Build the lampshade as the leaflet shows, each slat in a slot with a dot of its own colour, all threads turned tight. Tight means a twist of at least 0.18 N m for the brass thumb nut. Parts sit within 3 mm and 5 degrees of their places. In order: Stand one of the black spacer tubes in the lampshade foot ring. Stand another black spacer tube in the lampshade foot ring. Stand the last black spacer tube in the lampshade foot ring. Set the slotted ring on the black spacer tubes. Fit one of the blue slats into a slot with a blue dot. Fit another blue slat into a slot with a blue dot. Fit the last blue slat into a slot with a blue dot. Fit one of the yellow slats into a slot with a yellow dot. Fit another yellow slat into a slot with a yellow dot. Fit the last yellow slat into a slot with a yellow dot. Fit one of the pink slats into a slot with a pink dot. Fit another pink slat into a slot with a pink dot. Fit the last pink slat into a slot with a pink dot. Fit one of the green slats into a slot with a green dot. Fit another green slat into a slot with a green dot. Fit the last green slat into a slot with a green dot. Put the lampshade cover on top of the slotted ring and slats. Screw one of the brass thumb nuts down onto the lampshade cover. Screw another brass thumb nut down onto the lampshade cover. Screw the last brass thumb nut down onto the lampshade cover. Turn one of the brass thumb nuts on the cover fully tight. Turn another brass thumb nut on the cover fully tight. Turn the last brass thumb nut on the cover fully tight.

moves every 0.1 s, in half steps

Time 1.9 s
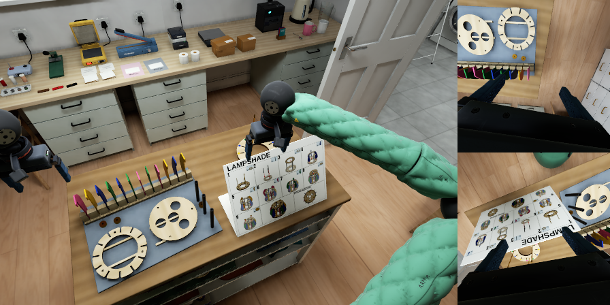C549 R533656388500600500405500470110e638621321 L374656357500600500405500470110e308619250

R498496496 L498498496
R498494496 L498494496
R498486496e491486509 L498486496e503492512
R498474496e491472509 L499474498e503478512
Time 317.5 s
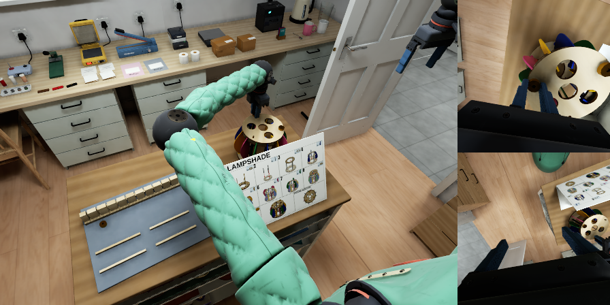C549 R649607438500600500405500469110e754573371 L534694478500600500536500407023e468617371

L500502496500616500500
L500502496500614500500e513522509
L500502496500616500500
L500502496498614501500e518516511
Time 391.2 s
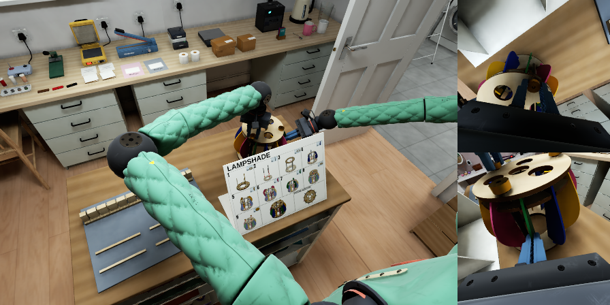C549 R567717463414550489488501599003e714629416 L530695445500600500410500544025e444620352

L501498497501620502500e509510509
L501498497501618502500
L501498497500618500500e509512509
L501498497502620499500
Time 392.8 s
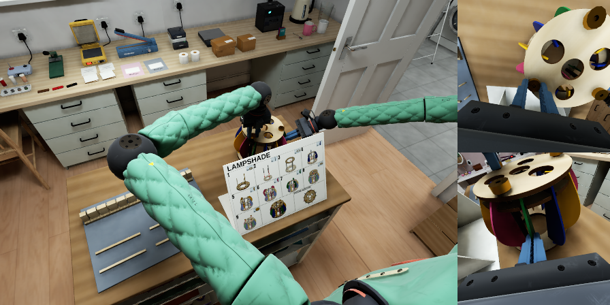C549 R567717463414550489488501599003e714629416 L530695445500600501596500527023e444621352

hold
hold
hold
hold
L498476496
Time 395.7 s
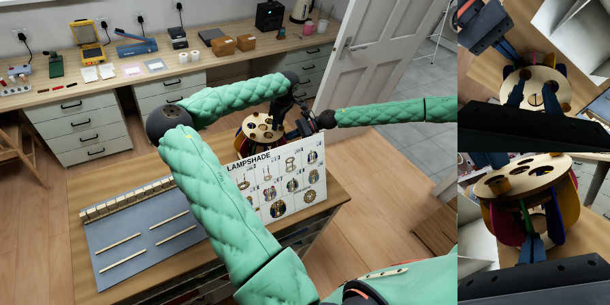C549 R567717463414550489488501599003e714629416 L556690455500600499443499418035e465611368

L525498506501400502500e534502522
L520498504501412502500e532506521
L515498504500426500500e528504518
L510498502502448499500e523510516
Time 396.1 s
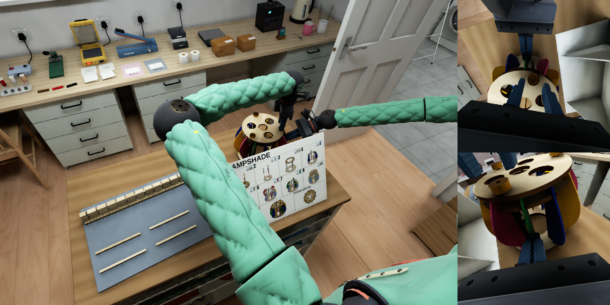C549 R567717463414550489488501599003e714629416 L561690457500600499499499400035e470609371

L506498499500464500500e519510513
L503496497500482500500
L501496497
hold
hold
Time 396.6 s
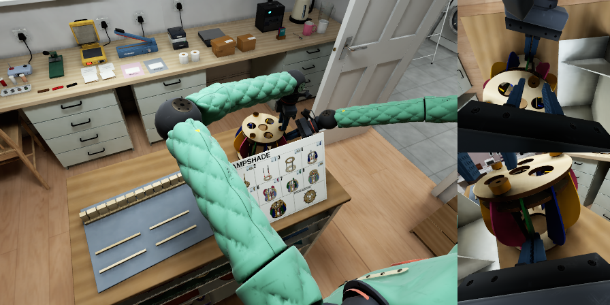C549 R567717463414550489488501599003e714629416 L561690457500600499510499401035e471609371

hold
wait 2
L497502497500490500500
L497506497502480499500
L498510496502476499500
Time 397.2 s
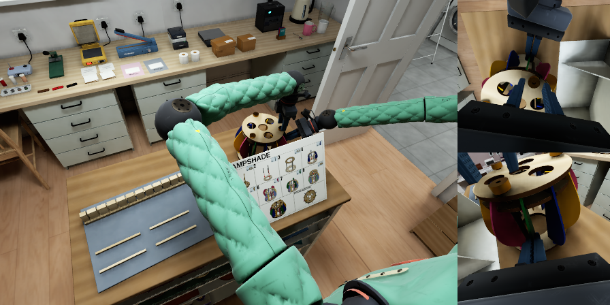C549 R567717463414550489488501599003e714629416 L561691457500600499517499401035e470609371

L498512496503478501500
L499514498
L499514498500494500464
hold
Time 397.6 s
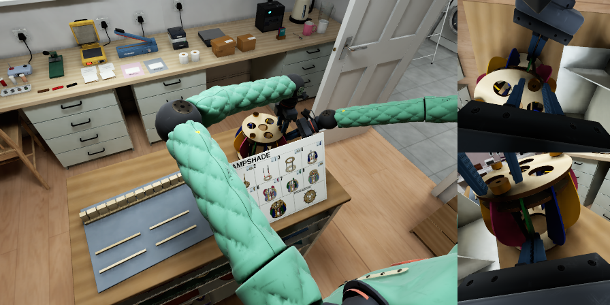C549 R567717463414550489488501599003e714629416 L561694457500600500526500404035e471611372

hold
hold
L498496496500508500500
L498496496500546500500e510518508
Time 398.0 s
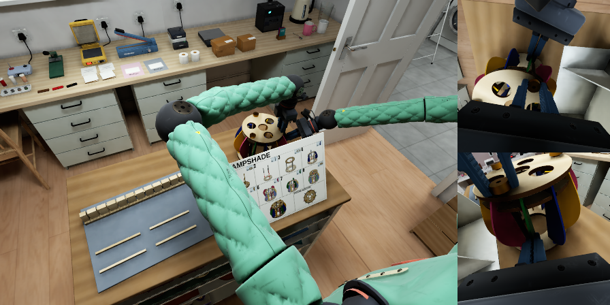C549 R567717463414550489488501599003e714629416 L561695457500600500525500403024e471611372

L498496496500588500500e510520508
L498496496500612500500
L498496496500616500500e511524510
L498496496500618500500
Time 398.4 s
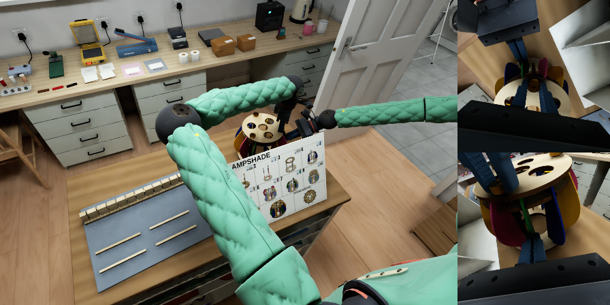C549 R567717463414550489488501599003e714629416 L561695457500600500456500410023e470613372

L498496496500616500500e510520508
L498498496500618500500
L498496496500616500500e510522508
L498496496500618500500
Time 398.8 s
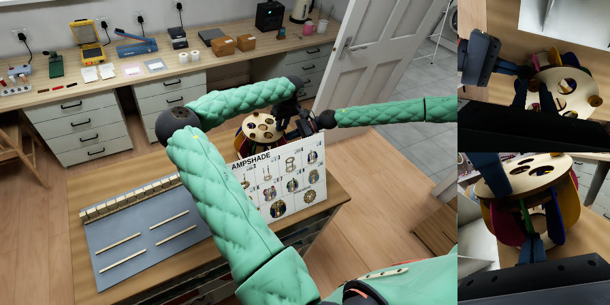C549 R567717463414550489488501599003e714629416 L561695457500600500404500470023e469616372

L498498496500620500500e510522508
L498498496500618500500
L499498498500618500500e513516509
L499498498500618500500
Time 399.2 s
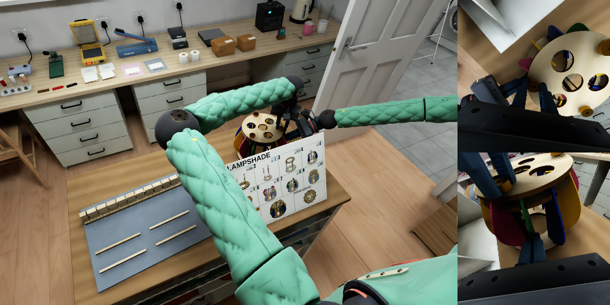C549 R567717463414550489488501599003e714629416 L561695457500600500414500550023e469618371

L498498496500620500500e513516509
L498498496500618500500
L498498496500618500500e510518507
L498498496500618500500
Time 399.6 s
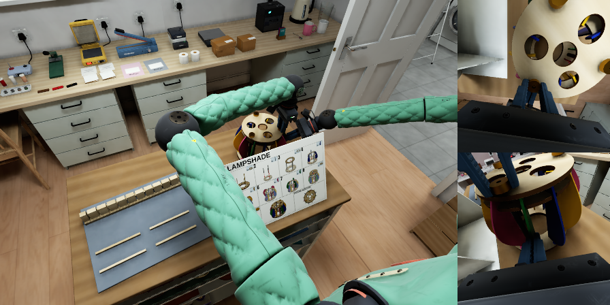C549 R567717463414550490488501599003e714629416 L561695457500600500478500598023e469619371

L499498498500622500500e512512508
L499498498502622499500
L501496497502618499500e510514507
L500496496502620499500
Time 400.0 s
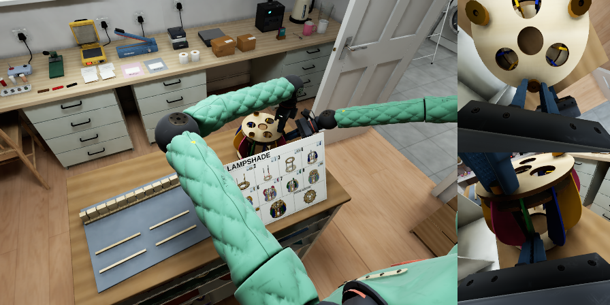C549 R567717463414550490489501599003e714629416 L561695457500600500558500581024e469620371

L500496496501618502500e513516509
L498498496501614502500
L499498498500576500500e512512508
hold
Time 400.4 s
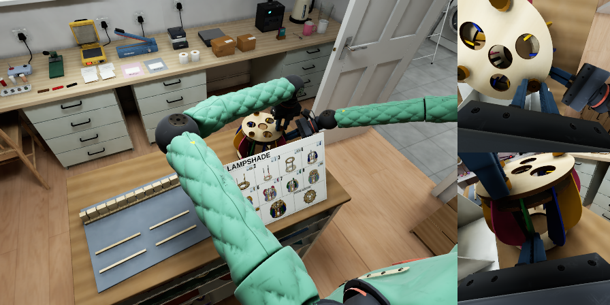C549 R567717463414550490489501599003e714629416 L561695457500600500597500526025e469621371

L499496498500506500500
hold
L499496498502500499500
hold
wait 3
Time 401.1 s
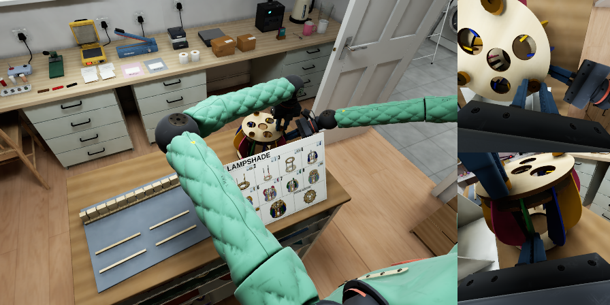C549 R567717463414550490489500599003e714629416 L561695457500600500598500519024e469621371

L498496496500528500500
L498498496500558500500
L500498496500572500500e512510508
L501498497500576500500
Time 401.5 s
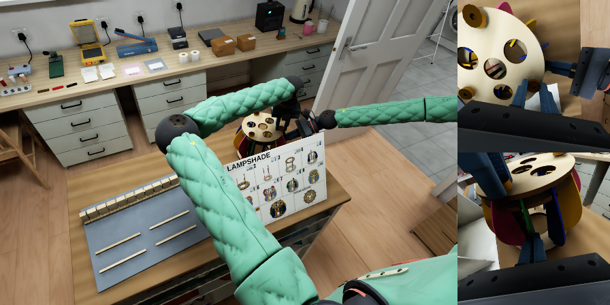C549 R567717463414550490489501599003e714629416 L561695457500600500599500488025e468622371

L501498497500576500500
L501496497500572500500
L501496497499548498500
hold
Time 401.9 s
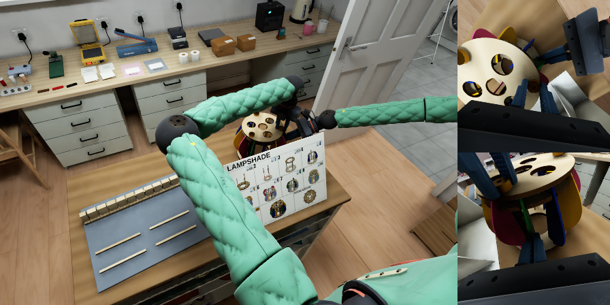C549 R567717463414550490489501599003e714629416 L561695457499600500584500446024e469623371

hold
L500498496502500499500
hold
hold
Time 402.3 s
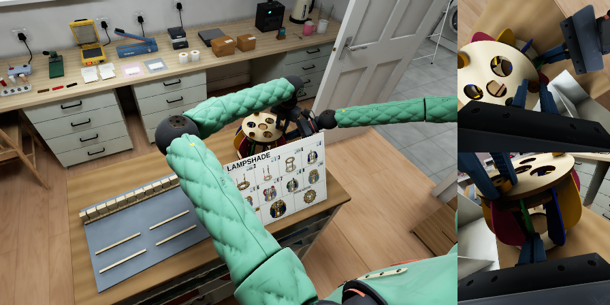C549 R567717463414550490488501599003e714629416 L561695457500600500583500444024e468623371

hold
hold
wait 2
L500498496500500500512
Le512504508
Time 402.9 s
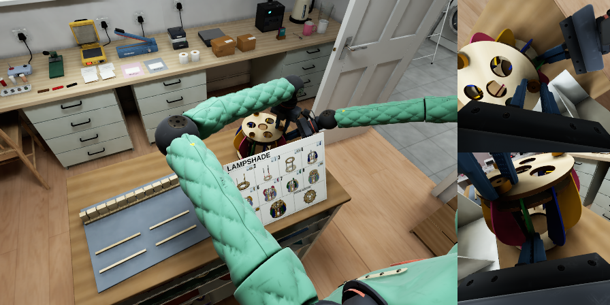C549 R567717463414550490488501599003e714629416 L561695457500600500583500444036e468623371

hold
hold
hold
L497496499
hold
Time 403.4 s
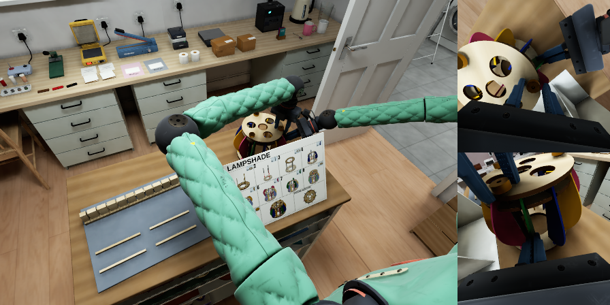C549 R567717463414550490488501599003e714629416 L561695457500600500583500444036e468622371

hold
hold
L498476496
L498456496500496500500
L496454500500482500500
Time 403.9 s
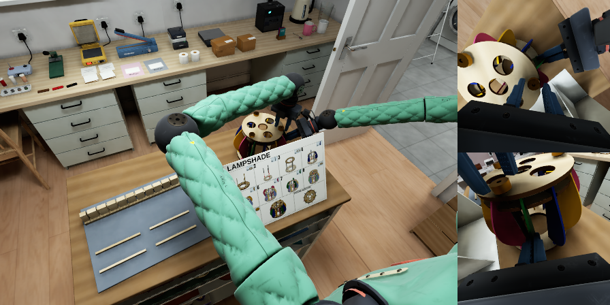C549 R567717463414550490488501599003e714629416 L561691457500600500583500445036e468620371

L491468504500462500500
L487484506500436500500e509498505
L485490507500414500500e512496508
L484496508500404500500e513504509
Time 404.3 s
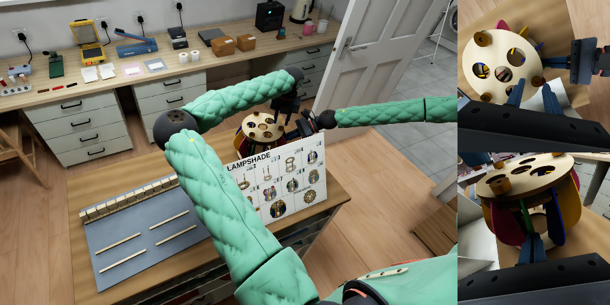C549 R567717463414550490488501599003e714629416 L559687459500600500599500484036e468617371

L482498508500400500500e513506509
L483498510500396500500e512504508
L483498510500396500500e512504508
L483498510500396500500e513508509
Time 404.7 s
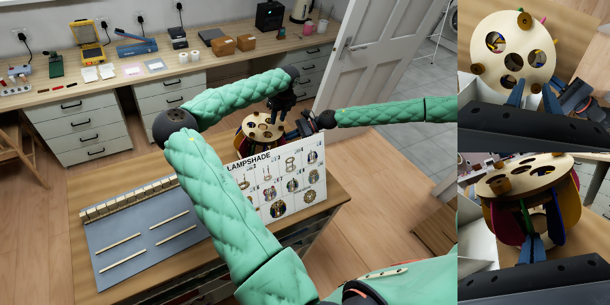C549 R567717463414550490488501599003e714629416 L556688461500600500585500553036e468616371

L483498510500396500500e513508509
L481500511500396500500e513510509
L481498511500396500500e513510509
L482500508500394500500e513508509
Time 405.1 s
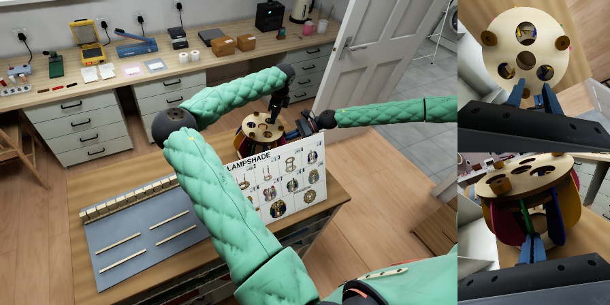C549 R567717463414550490488501599003e714629416 L552688464500600499528501596036e467615370

L482498508501396502500e512504508
L483498510501396502500e516504510
L483498510500398500500e516504510
L483500510500396500500e516506510
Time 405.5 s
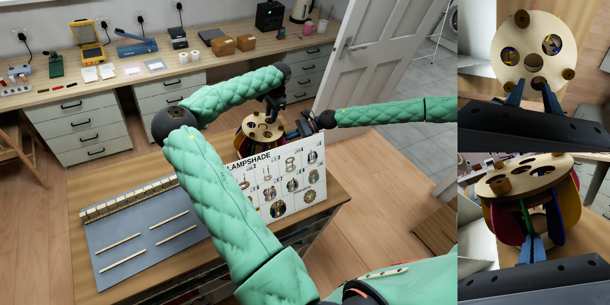C549 R567717463414550490488501599003e714629416 L549689467500600500455500589036e468614370

L482498508500398500500e512506508
L483498510500396500500e516506510
L481498511500396500500e516508510
L483498510500396500500e516508510
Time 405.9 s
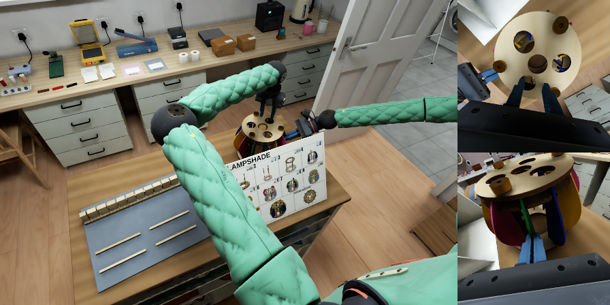C549 R567717463414550490488501599003e714629416 L546689470500600499407500536036e468612370

L483498510500396500500e516508510
L483498510500394500500e516508510
L483500510500396500500e519506513
L482500508501398502500e519506513
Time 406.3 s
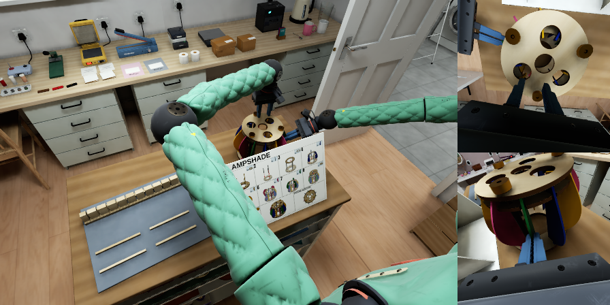C549 R567717463414550490488501599003e714629416 L542689472501600499406500465036e468611370

L481498511501394502500e518504511
L483498510500398500500e518506511
L483496510500396500500e518506511
L482498508500396500500e519508513
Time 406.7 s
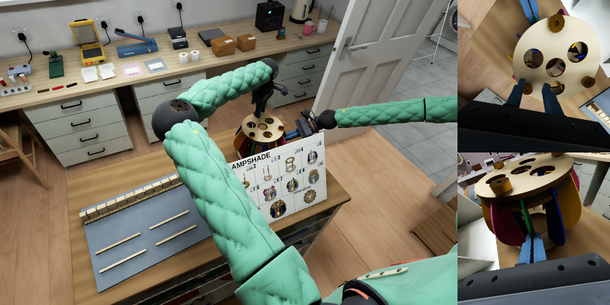C549 R567717463414550490488501599003e714629416 L539690475500600499455499411036e469609370

L483498510500398500500e518508511
L484500508500408500500e518508511
L487498506501422502500e518510511
L489498505501442502500e518512511
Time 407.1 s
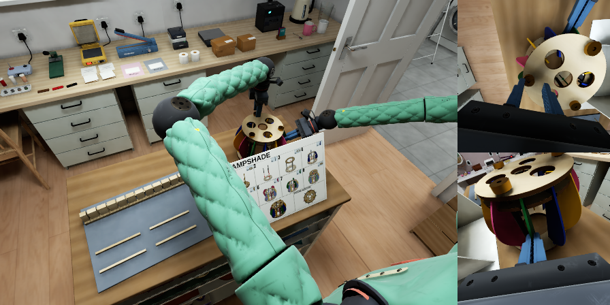C549 R567717463414550490488501599003e714629416 L536690477500600499518499402036e470607371

L493498503500458500500e518514511
L496498500500478500500e518512511
L497496497
hold
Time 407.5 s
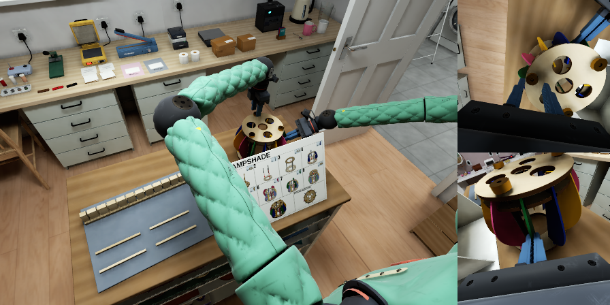C549 R567717463414550490488501599003e714629416 L535690478500600499538499407036e470606371

hold
hold
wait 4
L501500502502492499500
L503506505502484499500
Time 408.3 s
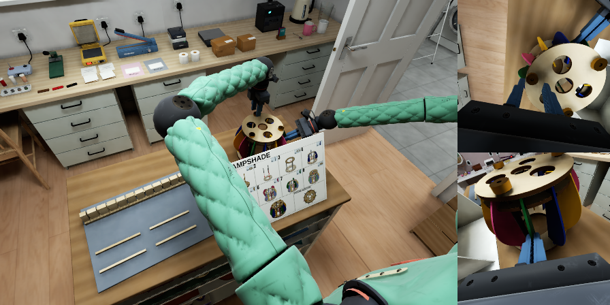C549 R567717463414550490488501599003e714629416 L535690478500600500539500408036e470606371

L504512505502482499500
L503514503500486500500
L503514501
L500512500500498500464
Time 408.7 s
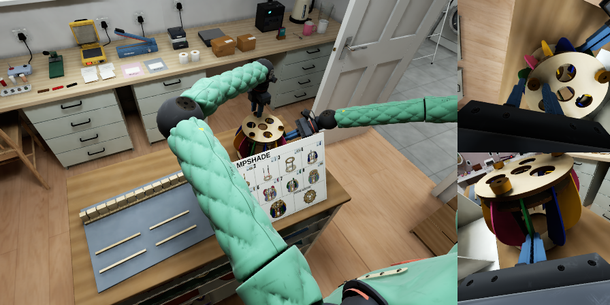C549 R567717463414550490488501599003e714629416 L536694480500600500548500412036e472608372

hold
hold
L498496496
L498496496502506499500
